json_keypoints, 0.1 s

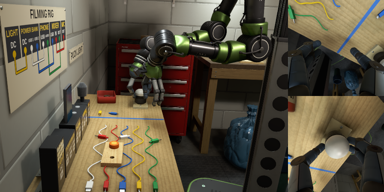R 490 127 863, -8 -11 -99, -56 -82 14, 52, tips 0 -35 145, 12 34 147, -12 35 147. L 377 317 908, 0 0 -100, 74 -67 -1, 70, tips 0 44 145, 12 -43 147, -12 -43 147. Camera 89 1283 1232, 30 -91 -30, -94 -33 5
{"right": {"points": [499.2, 140.8, 981.9, 509.7, 156.7, 858.1, 469.4, 98.1, 867.9], "thumb": [0.0, -34.5, 145.1], "index": [11.5, 33.6, 146.7], "middle": [-11.5, 34.9, 146.6]}, "left": {"points": [377.7, 316.1, 1027.9, 410.5, 286.4, 907.7, 344.1, 346.9, 908.2], "thumb": [0.0, 44.0, 145.2], "index": [11.5, -43.2, 146.7], "middle": [-11.5, -42.6, 146.9]}}

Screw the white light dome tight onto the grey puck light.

{"right": {"points": [498.8, 142.3, 988.4, 511.0, 160.3, 864.1, 467.6, 96.1, 875.2], "thumb": [0.0, -40.1, 145.1], "index": [11.5, 39.2, 146.7], "middle": [-11.5, 40.4, 146.6]}, "left": {"points": [377.7, 316.5, 1027.9, 410.4, 286.8, 907.6, 344.2, 347.2, 908.1], "thumb": [0.0, 43.4, 145.4], "index": [11.5, -44.0, 146.9], "middle": [-11.5, -42.9, 147.0]}}
